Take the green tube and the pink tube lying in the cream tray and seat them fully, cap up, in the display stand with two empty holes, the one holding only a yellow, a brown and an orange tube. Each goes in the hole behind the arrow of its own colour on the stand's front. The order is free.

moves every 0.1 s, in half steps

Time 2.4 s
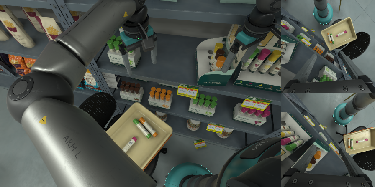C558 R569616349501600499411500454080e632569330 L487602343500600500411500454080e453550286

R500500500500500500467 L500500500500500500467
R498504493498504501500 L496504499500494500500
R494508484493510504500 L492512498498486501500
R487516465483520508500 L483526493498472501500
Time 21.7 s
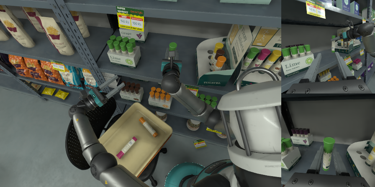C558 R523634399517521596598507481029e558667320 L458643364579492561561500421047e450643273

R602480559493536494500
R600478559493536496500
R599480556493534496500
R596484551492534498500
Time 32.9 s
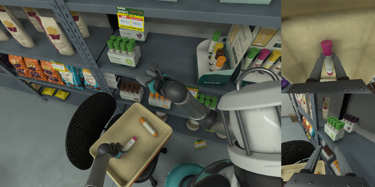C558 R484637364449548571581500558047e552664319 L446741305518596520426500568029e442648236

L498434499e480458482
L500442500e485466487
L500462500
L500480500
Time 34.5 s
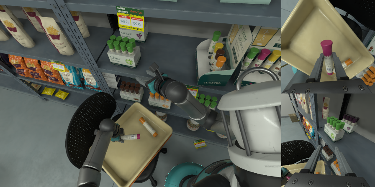C558 R484637364449548571581500558047e552664319 L447718318504600506494495600029e439641248

L505468543505564520500
L505468543507564519500
L505468543510562517500
L506468545512562516500
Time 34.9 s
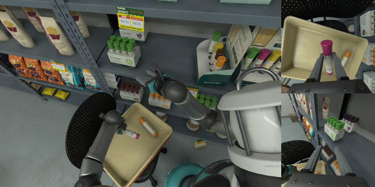C558 R484637364449548571581500558047e552664319 L448711328494599512542491590029e440639255

L508466548515564514500
L508466546515564513500e495480509
L508468546516562511500
L510468546519562507500
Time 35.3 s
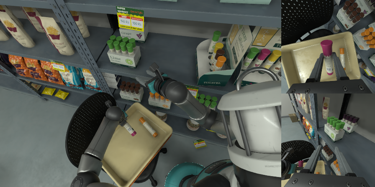C558 R484637364449548571581500558047e552664319 L450704338495596527580488558029e439635257

L512468547519562505500
L512466545520562503500
L514464545520562501500
L514464545523560500500
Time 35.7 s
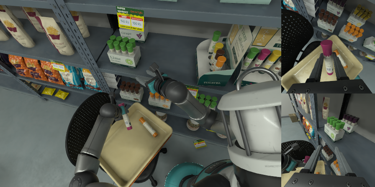C558 R484637364449548571581500558047e552664319 L453696348509591541598484513029e439634257

L519462545523558498500
L526452547529550500500
L536440549537540500500
L546430550546528498500
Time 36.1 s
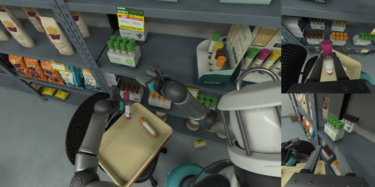C558 R484637364449548571581500558047e552664319 L460685359526578556596485476029e440634258

L552420552553520496500
L556412553555518495500
L556412551556518493500
L554420546550516491500
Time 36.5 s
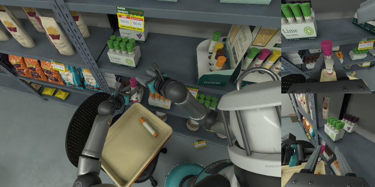C558 R484637364449548571581500558047e552664319 L472666371538548579591495458029e440638256

L546432538542514489500
L532450526531510492500
L519470516520506495500
L509486507
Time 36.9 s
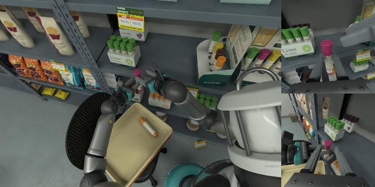C558 R484637364449548571581500558047e552664319 L478656376546529584588500452029e443643258

hold
hold
L500500500
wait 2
R493506509
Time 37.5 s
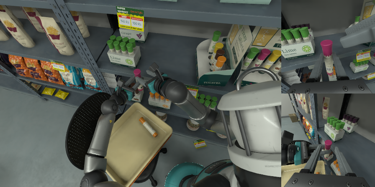C558 R483637364449548571581500558047e552664319 L478656376546529584588500452029e443643259

R486514519
R480522534
R474526541e508494515
R475524537e513488522
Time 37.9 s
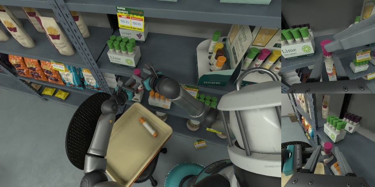C558 R479642371449548571582500558047e554663321 L478656376546529584588500452029e443643259

R479518530e508490517
R488512520500500500500
R493506510
R497502503
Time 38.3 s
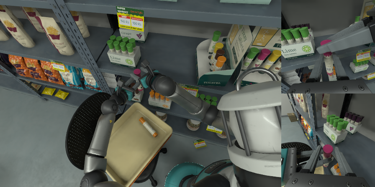C558 R476645376450549571582500558047e555662323 L478656376546529584588500452029e443643259

hold
hold
R500500500500500500494
hold
hold
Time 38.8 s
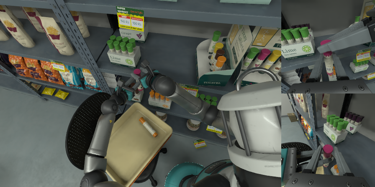C558 R476645376450549571582500558041e554662323 L478656376546529584588500452029e443643259

R500500500500500500494
hold
R500500500500500500494
hold
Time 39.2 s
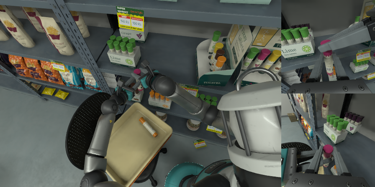C558 R476645376449549571582500558033e554662323 L478656376546530584588500452029e443643259

hold
hold
R500500500500500500494
hold
hold
L500500500500500500518
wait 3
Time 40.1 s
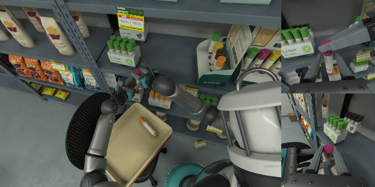C558 R476645376450549571582500558033e554662323 L478656376546529584588500452047e443643259

hold
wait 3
L499500496
L496500491502500499500
R506494502501500502500 L490498485505500497500
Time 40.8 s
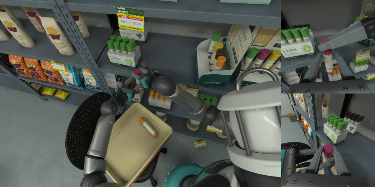C558 R476645376449548571582500558033e554662323 L478656375546528584588500452047e443644258

R515484504502504507500 L484496475507502496500
R532470511502508515500 L484496469510506494500
R552452516505514520500 L486494469512510493500
R574448527507520521500 L488492476515516490500
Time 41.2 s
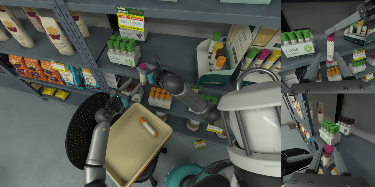C558 R485637378450540577585508551033e558663324 L474655368552519583585499447047e443648251

R590454535510524517500e532510505 L491490479518522488500
R600466542512528510500e538510506 L493488481518524488500
R608476544512530501500e542506512 L494486484518526486500
R612484546510530494500e546504515 L494488484516526486500
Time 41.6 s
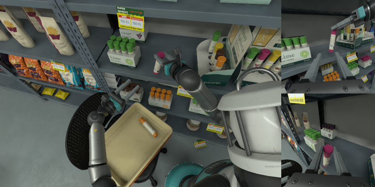C558 R508630388465531588594509533033e567665326 L472653364568502573573499432047e448655254

R613486548510530494500e546502513 L495488486514522487500
R612484546510530494500e548500513 L497488489511518489500
R612486544510530494500e549498511 L498494491508512492500
R611486543508530494500e547496511 L497498495505506497500
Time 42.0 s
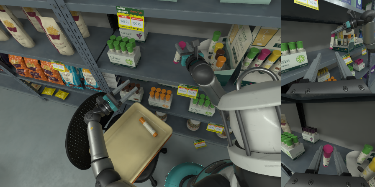C558 R532627398487526596599504512033e577665328 L472651362576491565565500424047e451656260

R607486540506530493500e543494510 L499498498
R601490534504530495500e535494510
R594494528501530496500
R583496521496526499500
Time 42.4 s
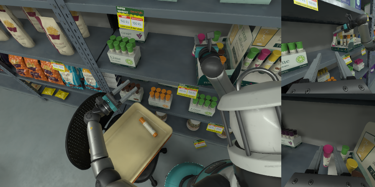C558 R554625405510524597599500490033e586664331 L471650362576491564565500424047e451656261

R572496516491520502500
R559500512485514502500
R549502509479508502500
R542504507476502504500
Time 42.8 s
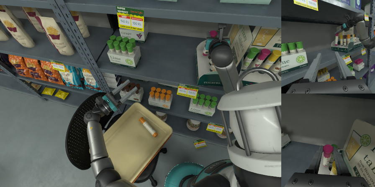C558 R567625408518537591598500481033e588660334 L471650362576491564565500424047e451656261

R536502506478500504500
R528502504482498505500
R518502501487498503500
R510500501494500500500
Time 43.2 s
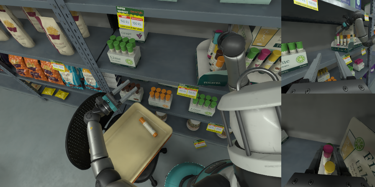C558 R572625409516548586598500482033e589656337 L471650362576491564565500424047e451656261

R502500501
hold
R498500499500500500500
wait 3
R502500501
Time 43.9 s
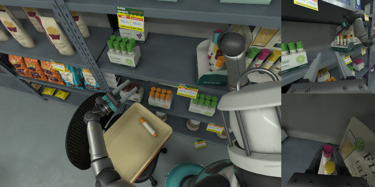C558 R573626409516549586598500481033e589655337 L471650362576491564565500424047e451656261

R504502499
R509504498e499506496
R509504498
R506506500
